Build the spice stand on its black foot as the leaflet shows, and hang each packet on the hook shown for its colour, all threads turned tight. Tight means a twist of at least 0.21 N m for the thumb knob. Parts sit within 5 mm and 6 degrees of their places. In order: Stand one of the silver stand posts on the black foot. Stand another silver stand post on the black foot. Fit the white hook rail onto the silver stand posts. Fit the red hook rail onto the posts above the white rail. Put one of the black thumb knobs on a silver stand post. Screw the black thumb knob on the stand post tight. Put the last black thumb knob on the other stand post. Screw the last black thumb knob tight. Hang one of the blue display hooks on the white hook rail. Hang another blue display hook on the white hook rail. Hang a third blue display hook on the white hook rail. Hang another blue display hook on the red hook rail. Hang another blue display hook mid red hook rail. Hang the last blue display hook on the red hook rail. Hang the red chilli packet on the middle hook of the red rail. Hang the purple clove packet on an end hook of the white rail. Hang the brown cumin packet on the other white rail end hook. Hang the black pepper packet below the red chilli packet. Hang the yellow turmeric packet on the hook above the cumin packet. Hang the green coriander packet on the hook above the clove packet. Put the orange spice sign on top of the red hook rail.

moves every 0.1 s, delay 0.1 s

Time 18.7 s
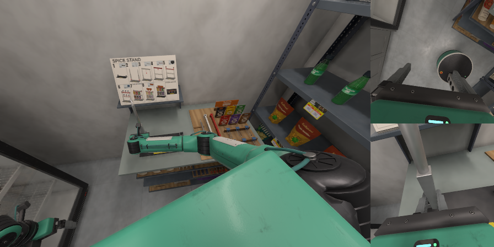C549 R423671381487553584599500516022e521625327 L369669248500600500590500544110e348563174 E474549

R486508508
R495506505
R500502501
hold
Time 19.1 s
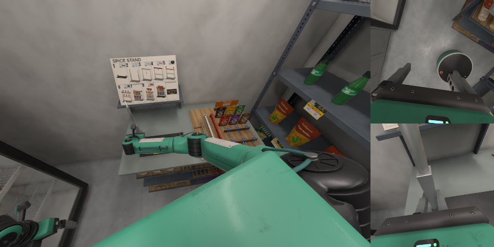C549 R417674384486551585599500516022e515623326 L369670248500600500590500544110e348563174 E474549

hold
hold
hold
R502499500
R502501502501500500500
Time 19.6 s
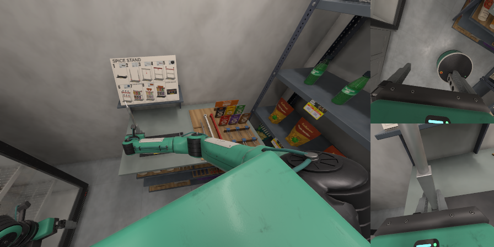C549 R417674384486551585599500516022e515623326 L369670248500600500590500544110e348563174 E474549

R502502502
R502503501501501500500
R502503500
R501504500
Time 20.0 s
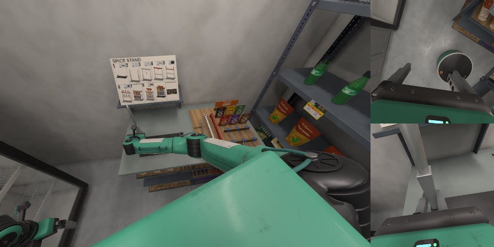C549 R417676385487550586599500515022e514624325 L369669248500600500590500544110e348563174 E474549

R501504500
R502504499
R502504500
R502504500
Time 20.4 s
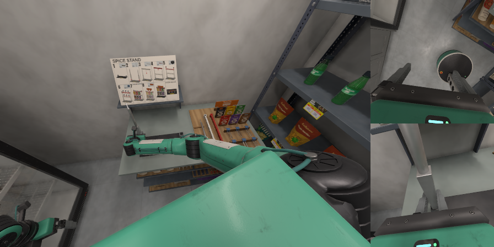C549 R417679385487550586599500515022e513624324 L369670248500600500590500544110e348563174 E474549

R502504500
R502504499
R502504499
R502504500
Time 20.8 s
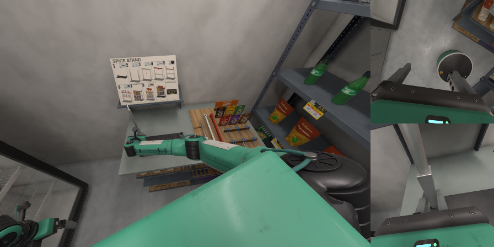C549 R417681385487550586599500515022e513624323 L369670249500600500590500544110e348563174 E474549

R502504500
R502503500
R502503500501500500500
R502504500
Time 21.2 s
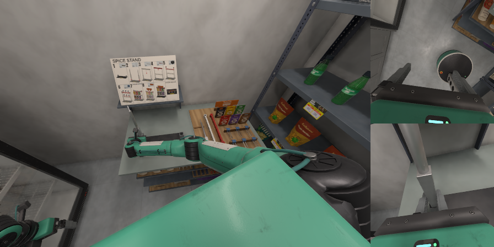C549 R417683385487550586599500515022e512625322 L369669249500600500590500544110e348563174 E474549

R502504500
R502504500
R502504500
R502504500
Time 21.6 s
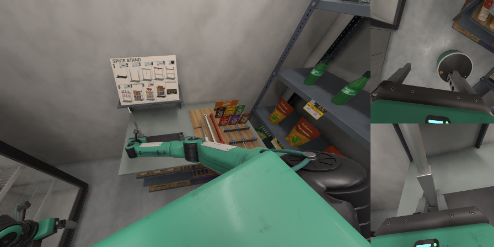C549 R417686385487550586599500515022e511625321 L369670249500600500590500544110e348563174 E474549

R502504500
R502504500
R502503500
hold
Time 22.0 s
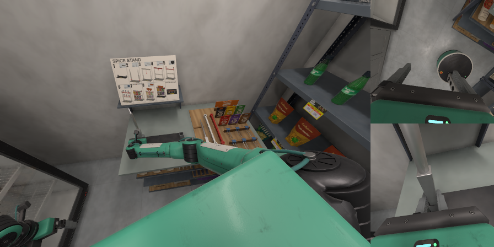C549 R417687385487549586599500515022e510626320 L369669249500600500590500544110e348563174 E474549

hold
R501499500500500500500
hold
hold
hold
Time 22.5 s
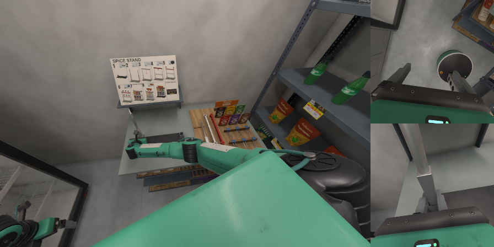C549 R417687385487549586599500515022e510625320 L369670249500600500590500544110e348563174 E474549

R502498499
hold
hold
hold
R501498499500500500516
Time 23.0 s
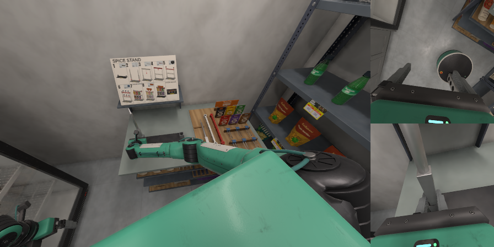C549 R417687385487549586599500515022e510626320 L369669248500600500590500544110e348563174 E474549

hold
R501499499
hold
hold
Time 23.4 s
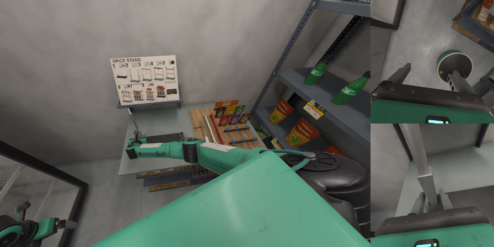C549 R417687385487549586599500515038e510625320 L369669249500600500590500544110e348563174 E474549

R502497495
R504494487
R511491480497500500500
R522487474494500499500
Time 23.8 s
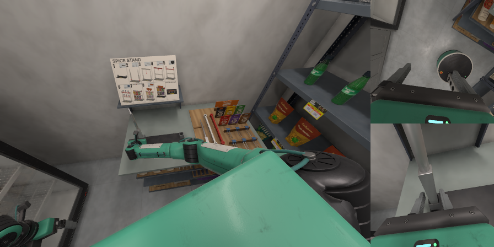C549 R418686382487550586599500516038e514627320 L369670248500600500590500544110e348563174 E474549

R535489480489500498500
R546496490485500498500e548505517
R552501500482500497500e550501519
R554503502481500497500e549499516
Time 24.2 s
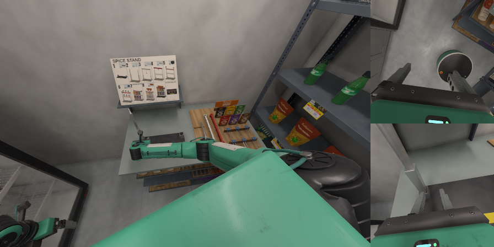C549 R432683375488564576599500516038e533630327 L369669249500600500590500544110e348563174 E474549

R554503501480500497500e547498513
R554502501481501497500e545496511
R554503501481500497500e543494509
R554503501480500497500e541492508
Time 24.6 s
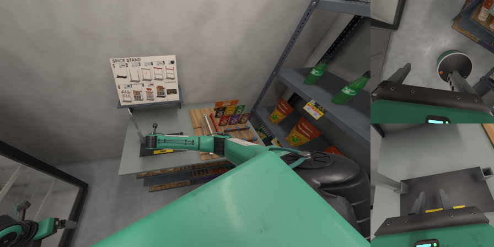C549 R451685376491581558599500515038e548630330 L369669248500600500590500544110e347563174 E474549

R554502501480500497500e540490507
R554501500481500497500e537490506
R554501500481501497500e536489505
R553501500480501497500
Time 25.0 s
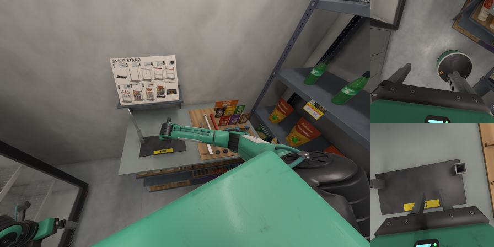C549 R476686376495595531599500516038e570625334 L369670248500600500590500544110e347563174 E474549

R553500500480500497500
R553500500481500497500
R553500500481500497500
R553500500481500497500
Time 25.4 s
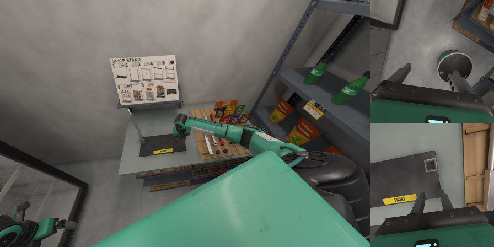C549 R497686376500600504599500515038e583620334 L369669248500600500590500544110e347563174 E474549

R553499500481500497500
R553499500481500497500
R553498500481500496500
R553498500481500496500
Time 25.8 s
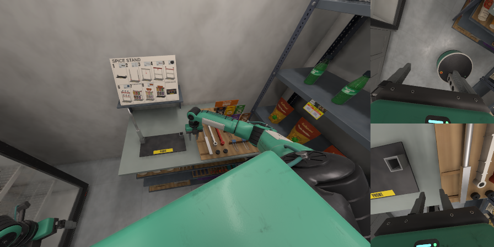C549 R519686377504597476599500515038e591616334 L369669248500600500590500544110e347563174 E474549

R550501500482500497500
R545507498484500498500
R533513496489500498500
R518516495494500498500
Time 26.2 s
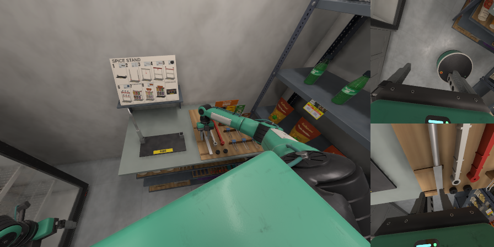C549 R536687377507589455599500515038e593614334 L369669248500600500590500544110e347563174 E474549

R506513495
R501506497
hold
hold
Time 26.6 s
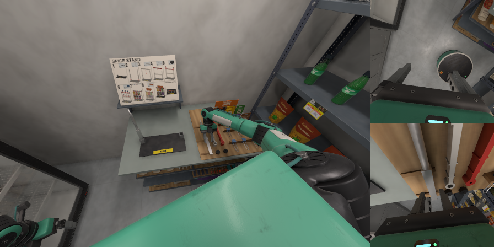C549 R541693375508586450599499515038e592615333 L369669248500600500590500544110e347563174 E474549

R501501499
R501507495e499500500
R502514491501500501500
R502517488
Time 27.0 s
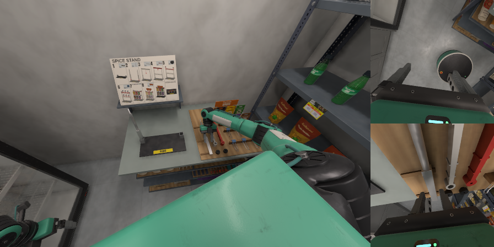C549 R541695374508586450599499515038e593616333 L369669248500600500590500544110e347563174 E474549

R502517488
R502515490
R502512492
R501506495
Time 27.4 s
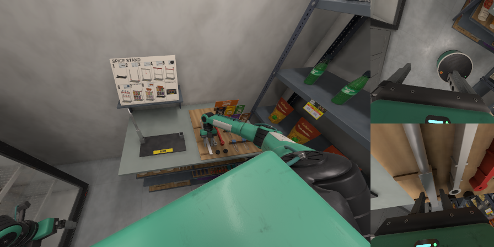C549 R542702370508587451599500515038e593618330 L369669248500600500590500544110e347563174 E474549

hold
hold
R501499500500500500462
hold
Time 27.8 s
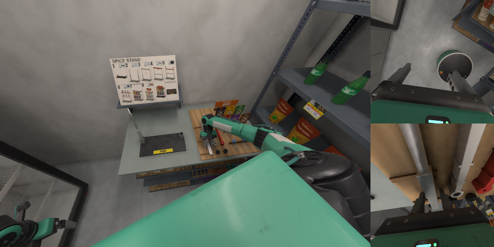C549 R542703369508587451599500515028e593618330 L369669248500600500590500544110e347563174 E474549

hold
R500500499
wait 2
R500491499
R500480500501500500500
R498469503506500501500
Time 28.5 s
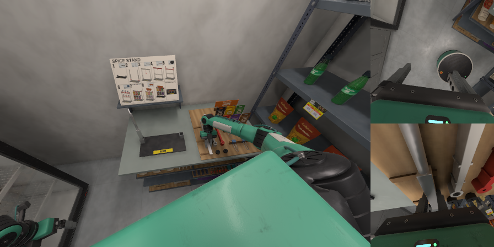C549 R542701369508587451599500516022e595617330 L369669248500600499590500544110e347563174 E474549

R494464504511500502500
R491468506515500503500
R489475508517500503500
R488480509519500503500
